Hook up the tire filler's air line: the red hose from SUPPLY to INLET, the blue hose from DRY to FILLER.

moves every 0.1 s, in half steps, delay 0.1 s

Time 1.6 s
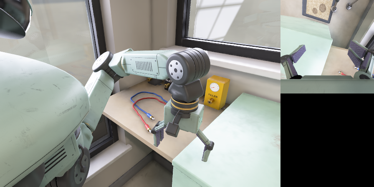C528 R522594339500600500415500552120e466556407

hold
B505502504
B517507515
B532514528
B543520537
B546521540
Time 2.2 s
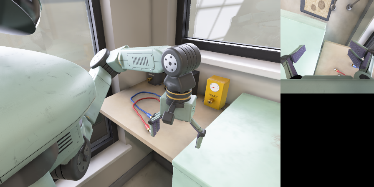C528 R519594359500600500411500546120e459556422

B542519537
B530513526
B516507514
hold
hold
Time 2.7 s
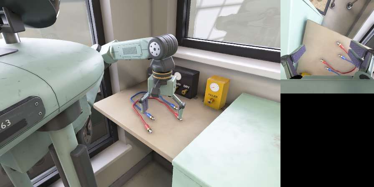C528 R513594383500600500408500539120e448556441

hold
hold
hold
hold
R491496524500500500473
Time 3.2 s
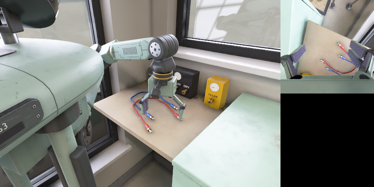C528 R513594382500600500408500539120e449556440

R482492550500500500460
R478490563500500500460
R478490563500500500460e443510505
R480492558500500500460e444500500
R483492547500500500460e451492496
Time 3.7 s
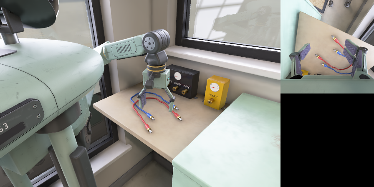C528 R508592397500600499408501539090e436560442

R489496526500500500460e475490493
R497500509502500501461
hold
hold
hold
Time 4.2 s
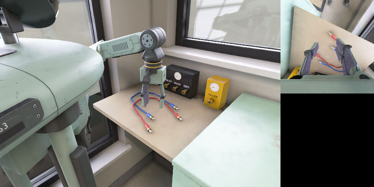C528 R507591400500600500408500539044e432558442

hold
R501500498499496498500
R509500495496492495500
R516502491495486491500
R526502488493476485500e488492495
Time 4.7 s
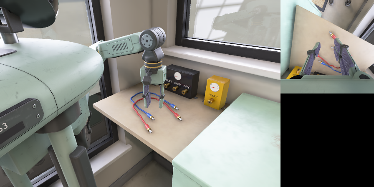C528 R509591399503600498406504534042e432559442

R535502483490468482500e483486493
R544498478487462477500e481486493
R551496476482456474500e479488494
R557492474477450472500e474488491
R562486471471446467500e472488490
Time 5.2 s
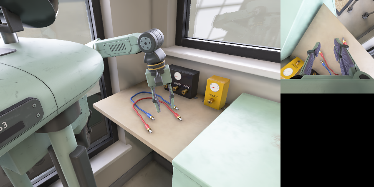C528 R521591393526596490403526496042e427555439

R566478469464442465500e469486488
R568470471458442465500e469484487
R567464473452442467500e468484485
R565454472445444464500e466484483
R558446472441450466500e466484483
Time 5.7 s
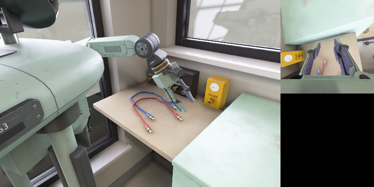C528 R539583385561576479432537437042e420549435

R551440476436454467500e468484483
R545434476430458469500e467484481
R535430477430466471500e471484480
R527428479429474474500
R518430482432480475500
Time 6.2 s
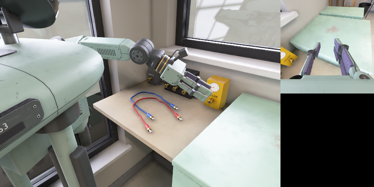C528 R549565379586541469466499406042e412544430

R510434484435486478500e475484480
R501436483438492481500e481490485
R496440487443496484500
R492450488450500486500e485488486
R491456490459502488500e490492488
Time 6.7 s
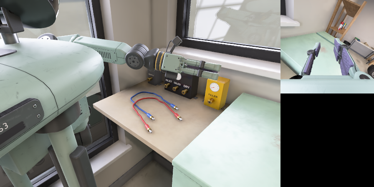C528 R550549375592507462470454417042e407540425

R491464492464504490500e491494490
R492472494472504492500e494496494
R493480496479504494500e496496495
R496488499489502497500e497496497
Re499498498
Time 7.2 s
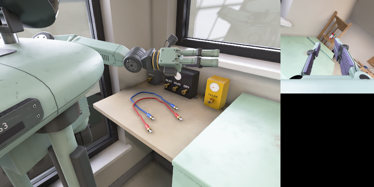C528 R548542374591492460464438430042e405539423

hold
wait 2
R500496500498500499500
R501490502494500495500
R502482506492500494500e502508508
R501474510487498491500e504514511
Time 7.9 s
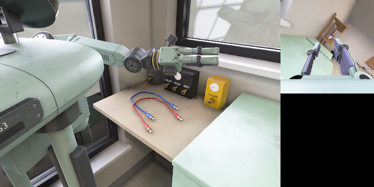C528 R548541374591490460463437432042e406539424

R503466518484496488500e504512511
R503460524479494487500e505510511
R504458534477492486500e506512513
R506456546474486483500e509514514
R508458560470482484500e511516515
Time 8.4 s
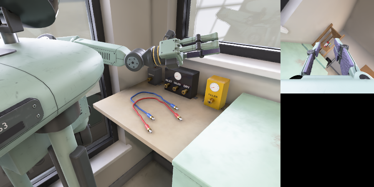C528 R549531381591473468459430442042e407543427

R510464572469478487500e511518515
R510474587467472489500e511518515
R511490597467468493500e512518517
R509506606466464500500e514518517
R508526608467460508500e514518517
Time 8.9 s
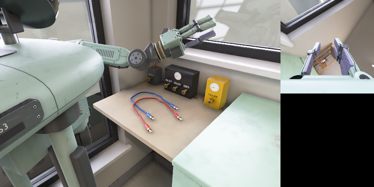C528 R552524403591459501464418455042e410548432

R506546609467460514500e515520516
R506566603468460520500e517518516
R501582594471462528500e517518514
R498598582471466534500e517518514
R491606567474470537500e514516512
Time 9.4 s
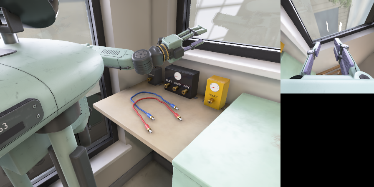C528 R553540430589482542494404472042e414554436

R487610552475474541500e516516512
R484608536477480542500e516514510
R482600522479486542500e515512508
R480594510481488539500e515508508
R480582502484492536500e513510509
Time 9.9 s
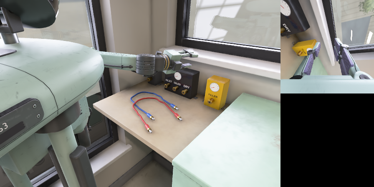C528 R549568441578524558533406494042e418558439

R480566498486496529500e510510505
R482552497489498524500e507508504
R488534495493500517500e507502502
R493520496495500512500e505502503
R498510499e502500501
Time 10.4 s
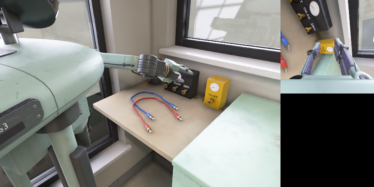C528 R545582440569546556553415504042e419560440

hold
hold
R500498500
hold
hold
R496512495490500509500
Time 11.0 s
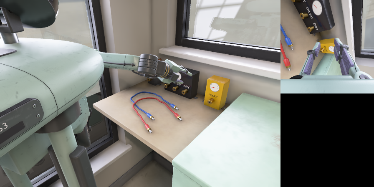C528 R544583440568547556554416505042e419560440

R493526490481500520500e516506505
R491530486477502526500e525522513
R491532484475502527500e526516511
R491532484477502526500e525502505
R491530484477502526500
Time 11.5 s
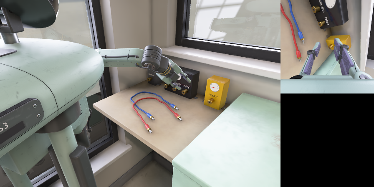C528 R542591436556570544571432519042e425562442

R490532486477500526500
R490532486477500526500
R491530484477502526500
R491530484475502527500
R490530486475502527500
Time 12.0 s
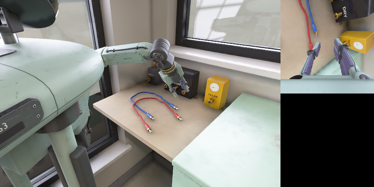C528 R540599432537589525585456531042e432563443

R490528486477502526500e536502502
R489528485477502528500e536500502
R489528485477500526500e536504502
R491530484477500526500
R491530486477502526500
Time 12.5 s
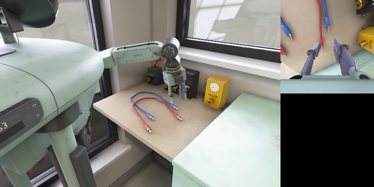C528 R537607428514599504592485536042e442565444

R492522488481502520500e527504500
R493514492488500514500e513490496
R496506495
hold
R501500502500500500500
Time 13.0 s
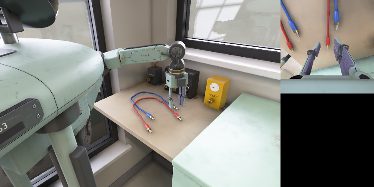C528 R535610426503600494593500536042e446565444

R501500502
R500504500500500500491
R503522497
R506542494500500500487
R506552494e504520505
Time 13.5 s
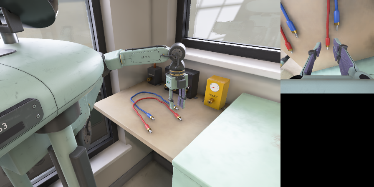C528 R536615426503600494593500536029e446567444

R505550496
R501540498
R501530498500500500471
hold
R501504498
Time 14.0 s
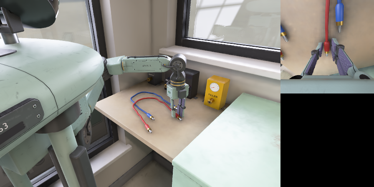C528 R537624425503600494593500536019e447571445

hold
hold
hold
R499500498
hold
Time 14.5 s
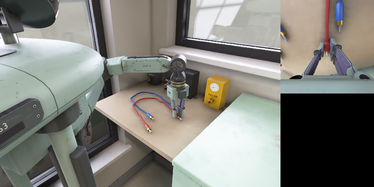C528 R537624425503600494593500536015e447571445

hold
hold
R488476514500488500500
R473454533500470500500e461470495
R451458557499448498500e436468495
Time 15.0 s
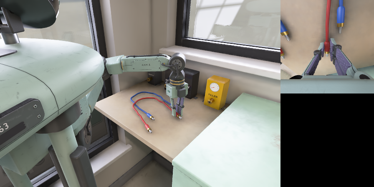C528 R534619428503600494589500545015e443569445

R433476575500432500500e419478494
R425490584500424500500e414486491
R426494585500424500500e421486487
R428494585500424500500e428486484
R426496585501422502500e433484481
